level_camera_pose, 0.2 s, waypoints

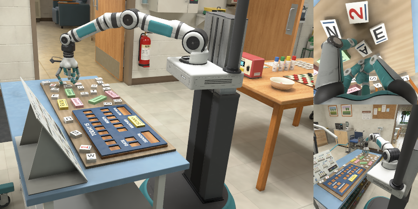R -475 631 1860, 1 100 0, 83 0 56, 51, tips 0 -47 146, -20 7 93, 15 22 147, -15 21 146, 13 4 122. Base. Camera 684, 3 37 93, 100 -7 0
R381658715501600500583500556051t500500500i500500500m500500500r500500500l500500500 B500500500

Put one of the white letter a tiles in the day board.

R381661715500600500583500555050m500499500l501501498
